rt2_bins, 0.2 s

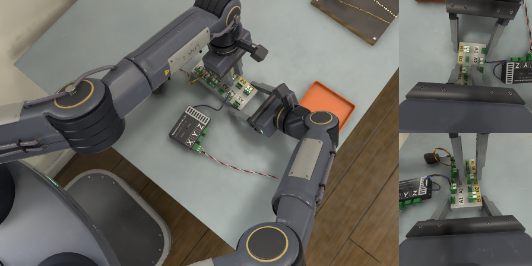R 628 -106 19, -4 80 -59, 100 5 0, 78. L 641 -52 53, 2 -29 -96, -100 -5 0, 25. Camera 339 -221 863, 17 16 -97, 69 -72 0

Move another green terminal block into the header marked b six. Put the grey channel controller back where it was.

0 128 133 128 128 128 128 75 126 135 135 128 128 128 198
